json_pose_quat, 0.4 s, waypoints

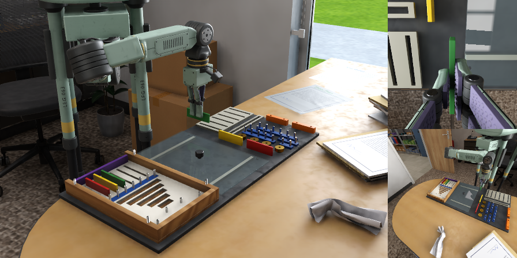R 388 285 102, 0 -1 -100, 62 -78 1, 5. Base. Camera 1732 -3 668, -89 18 -42, 21 98 -1
{"arm": {"position": [0.388, 0.285, 0.102], "rotation": [0.004, 0.944, 0.329, -0.001], "gripper": 0.005}, "base": [0.000, 0.000, 0.000]}

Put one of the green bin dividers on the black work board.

{"arm": {"position": [0.368, 0.308, 0.049], "rotation": [0.000, 0.945, 0.328, 0.000], "gripper": 0.000}}
